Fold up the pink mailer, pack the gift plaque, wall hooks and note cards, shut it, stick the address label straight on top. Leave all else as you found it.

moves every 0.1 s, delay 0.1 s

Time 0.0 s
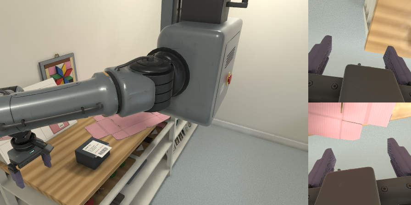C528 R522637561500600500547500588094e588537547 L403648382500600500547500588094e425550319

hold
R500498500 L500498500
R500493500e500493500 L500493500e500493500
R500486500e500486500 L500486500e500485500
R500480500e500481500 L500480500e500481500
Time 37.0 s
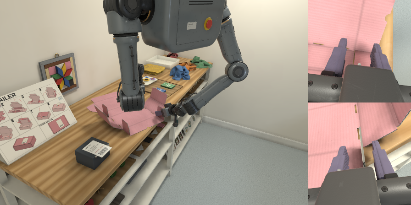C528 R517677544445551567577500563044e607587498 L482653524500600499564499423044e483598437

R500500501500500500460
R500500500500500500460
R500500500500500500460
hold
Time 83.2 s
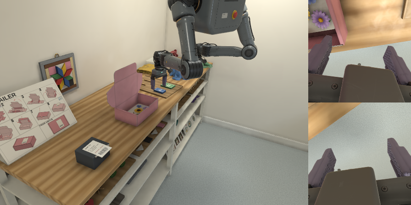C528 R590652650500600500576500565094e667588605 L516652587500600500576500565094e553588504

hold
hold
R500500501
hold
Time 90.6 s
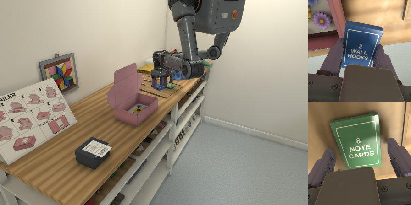C528 R540682666501600499557500582094e614597625 L515652586500600500576500565052e554588505

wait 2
R500500500500500500460
R500500500500500500460
R499500500500500500460
hold
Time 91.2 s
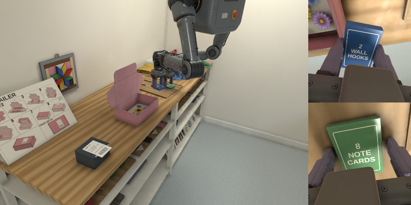C528 R540684666500600500557500582094e613597625 L515652586500600500576500565052e554588505

hold
R500500500500500500460
R500500500500500500460
R500500500500500500490
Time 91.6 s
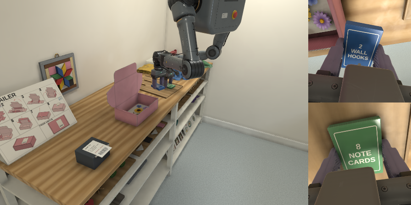C528 R540684666500600500557500582073e613597625 L515652586500600500576500565052e554588505

R500500500500500500490
R500499500500500500490
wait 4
R500500500
hold
hold
R500486500
R501471500
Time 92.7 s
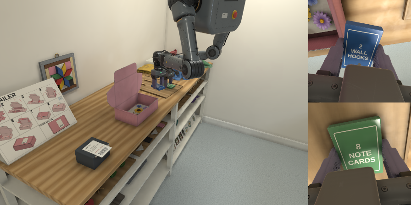C528 R540683666501600500557500582073e614597625 L515652586500600500576500565052e554588505

R502460499500501500500
R506456498
R518461494500503500500
R532471489500505500500
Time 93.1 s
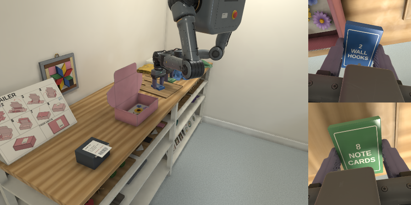C528 R542665666500600500558500582073e623598624 L515652586500600500576500565052e554588505

R542482484500506499500
R545489483500507499500
R546491483499507500500 L500500500500500501500
R547491483499507500500
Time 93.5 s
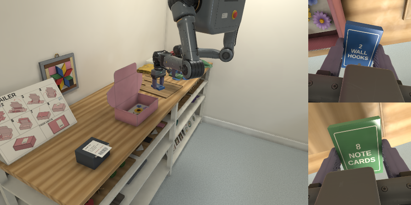C528 R560658659500600500566500576073e643598617 L515652586500600500576500565052e554588505

R546492483500507499500
R546492484500507499500
R546491484500506500500
R542492484500506500500
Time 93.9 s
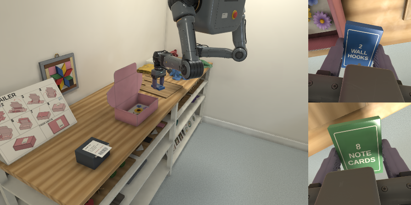C528 R581653653500600500573500568073e661592608 L515652586500600500576500565052e553588504

R526495490
hold
hold
hold
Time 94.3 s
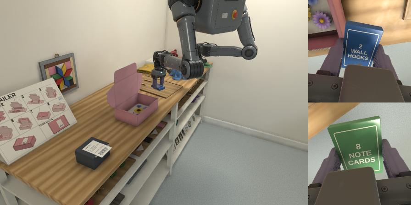C528 R590652650500600500576500565073e667588604 L515652586499600500576500565052e553588504

B499501500
R500500500 B497506504
R500500499500501500500 B492514511
B486524519
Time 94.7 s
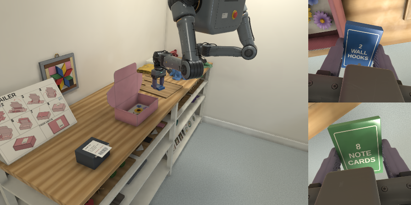C528 R589652648500600500575500566073e665588602 L514652584500600500576500566052e553588501

B480534526
B475542532
B471548536
B468551540
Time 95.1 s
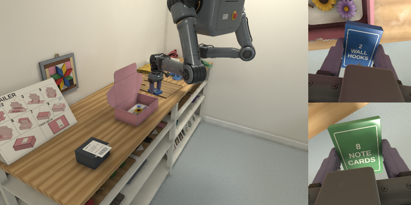C528 R577652630500600500570500571073e656588590 L508652560500600500570500572052e554588478

R500500500 B467553542
B467554543
B467553541
B469550538
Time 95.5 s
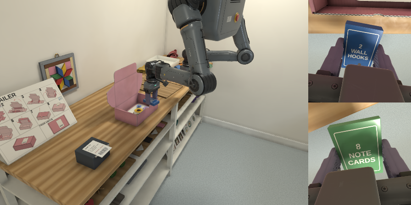C528 R562652601500600500560500580073e645589572 L503652522500600500560500580052e559588447

B473545535
B477538530
B482530523
B488520516
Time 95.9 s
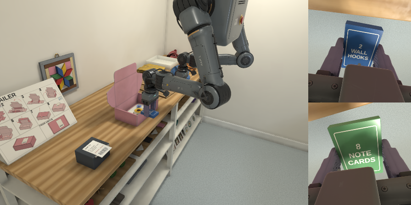C528 R553652579500600500552500585073e640589560 L502652494499600500552500585052e564588429

B494510509
hold
hold
hold
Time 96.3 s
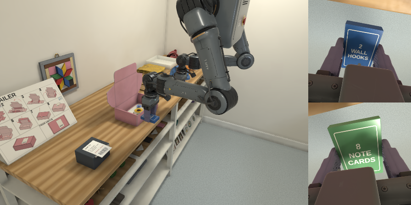C528 R551652572500600500550500587073e639589555 L502652486500600500549500587052e566588422

hold
hold
hold
Le495500497
hold
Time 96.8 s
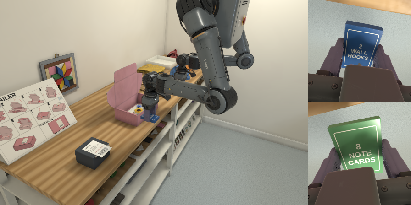C528 R551652572500600500550500587073e639588555 L502652486500600500549500587052e565588422

Le491501495
L499499503500501500500
L495496519500509503500
L490493538500519505500e455512503
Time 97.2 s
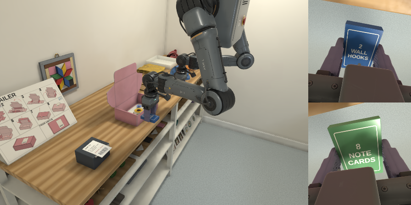C528 R551652571500600500550500587073e639588555 L502651487499600500551500586052e559589420

L487491546500525503500e460515520
L489491547501527499500e481516537
L492494545502528494500
L492496541502529490500
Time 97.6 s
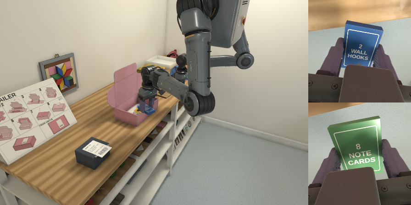C528 R551652572500600500550500587073e639589555 L497648504496600501576502564052e547594428

L491498539503530487500
L490501537504531487500
L488505535505533490500
L484509534506534494500
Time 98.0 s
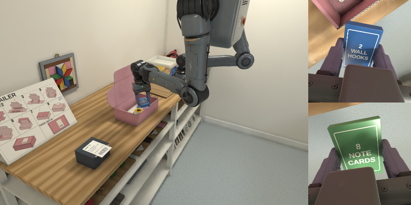C528 R551652572500600500550500587073e639589555 L492648522516599504596484523052e549598457

L478513534505534500500
L473517534505534507500
L471519528503529514500
L473519520501523519500
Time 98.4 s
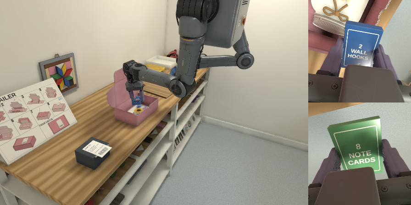C528 R551652572500600500550500587073e639589555 L481655538516599501593486465052e532596472

L482513509501513514500
hold
L500501500
hold
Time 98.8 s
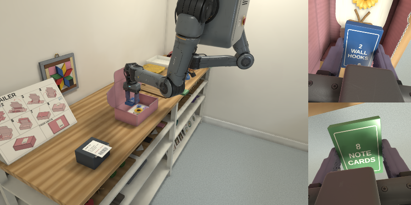C528 R551652571500600500550500587073e639589555 L474659542500600500587500450052e526596468

L500502500
L500518499
L500537500
L500545500
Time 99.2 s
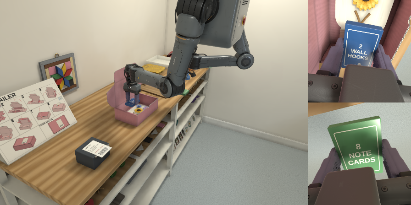C528 R551652572500600500550500587073e639589555 L474665542500600500587500451052e524596469

L500542500e494497508
L500531499
L500518500500500501515
L499508500
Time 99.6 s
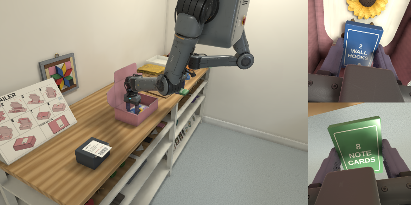C528 R551652572500600500550500587073e639588555 L475680542500600500587500450052e522595471

hold
hold
hold
hold
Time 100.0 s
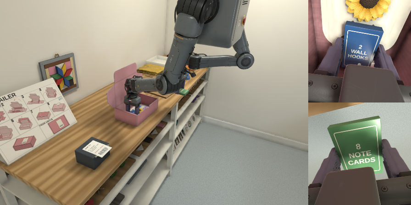C528 R551652572500600500550500587073e639588555 L474682542500600500587500450068e521595471

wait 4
L501500501
hold
L500500501
hold
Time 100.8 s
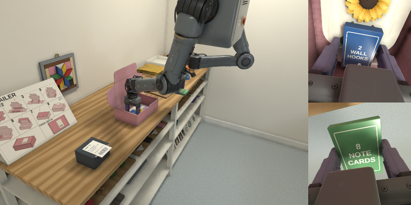C528 R551652572500600500550500587073e639588555 L475682542500600500587500450067e521595472

hold
L500478500
L499455499
L497450494500500499500
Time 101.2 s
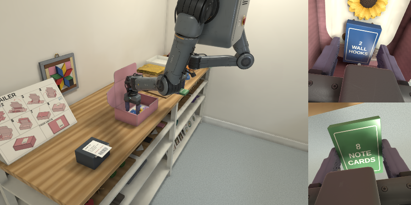C528 R551652572500600500550500587073e639588555 L474672542499600500587501450067e523595469

L494453486
L487462473498499501500
R497499500500498500500 L482472461496497502500
R482496498498487497500 L479478455
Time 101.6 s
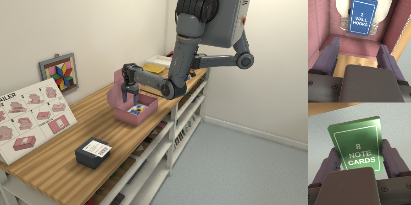C528 R551652572500600500549500587073e638589555 L470655531498600498588500452067e527597462

R466492498496475495500 L477481455499499501476
R457492499495469497500 L473483457500499500500
R458495498495468501500 L471484460501500498500
R460499499495467506500 L466484470503501497500
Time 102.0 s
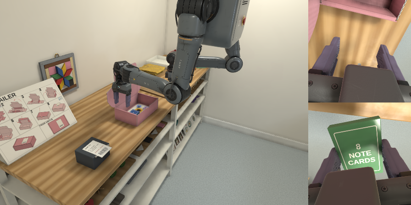C528 R534649570505600495507505600073e620596555 L459647512499600499588500453053e532598459

R460503500496466510500 L459482482504502497500
R459507501498467513500 L456481499504502497500
R458509502500467515500 L458483513504502498500
R458510500502468513500 L468487520503501499500
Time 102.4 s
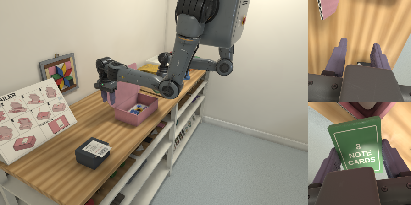C528 R516652569491599489456506589073e606597544 L441640509504600506587500450043e521595470

R457511498505468510500 L479491519502500499500
R454511498507470505500 L490496512
R453510496508473499500
R460507495509479492500 L500500500
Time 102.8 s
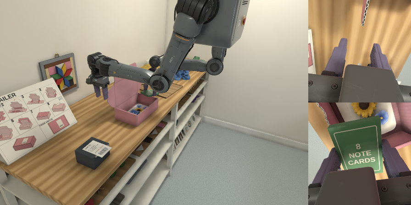C528 R498656568488599491423496564073e595598549 L435637514505600507587500450043e514592474

R471505495509487489500
R485503498505494492500
R496501500
hold
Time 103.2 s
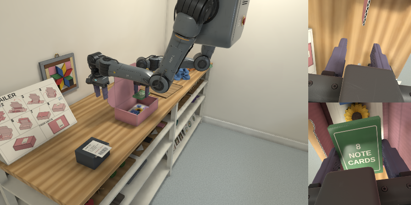C528 R488658565500600500413500549073e578596561 L435637514504600507587500450043e514592474

R500499500
hold
hold
R500520500
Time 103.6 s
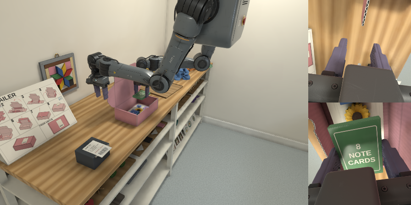C528 R488658565500600500413500549073e578596561 L435637514504600507587500450043e514592474

R500540500
R501546500
R500542500
R500530500
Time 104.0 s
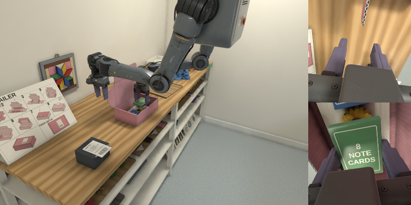C528 R488674565501600500413500550073e575595562 L435637514504600507587500450043e514592474

R500517500500500500516
R500507500
hold
hold
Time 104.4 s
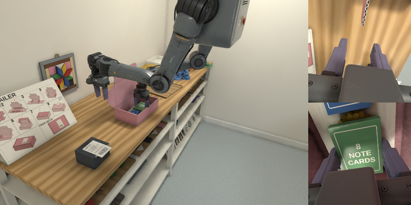C528 R488681565501600500413500550073e572594563 L435637514504600507587500450043e514592474

hold
hold
hold
hold
R500478500
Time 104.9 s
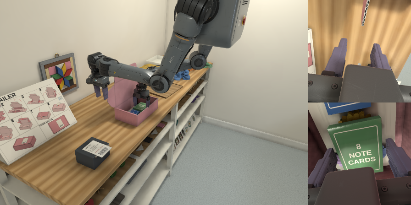C528 R488681565500600500413500550089e572594563 L435637514504600507587500450043e514592474

R501455501
R505450508
R512455516
R522464527504501497500
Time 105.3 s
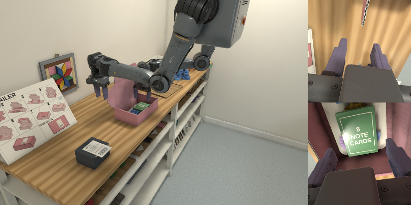C528 R490661569500600500413500550089e580596562 L435637514504600507587500450043e514592474

R531473535507502495500
R535479539506502495500
R534482541503501496460
R530483542499500498460
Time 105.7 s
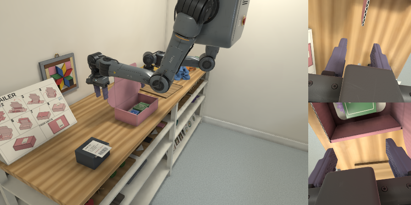C528 R502652583505600508414500551089e587597566 L435637514504600507587500450043e514592474

R524483543496499501460
R512482545495499503500e493500492
R499481545494499504500e476497499
R481481541493499505471e462493507
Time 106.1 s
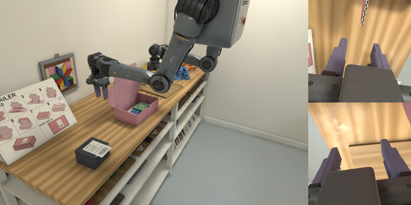C528 R509643606502600500413502550059e586597562 L435637514504600507587500450043e514592474

R468483533494499505500e457489515
R465488522497500504500
R470493512499501503500
R483497504
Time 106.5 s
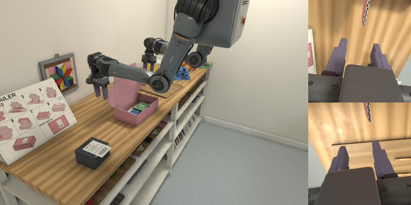C528 R495637615496600493413500550044e570593568 L435637514504600507587500450043e514592474

R494499501500500500500
hold
hold
hold
R500500500
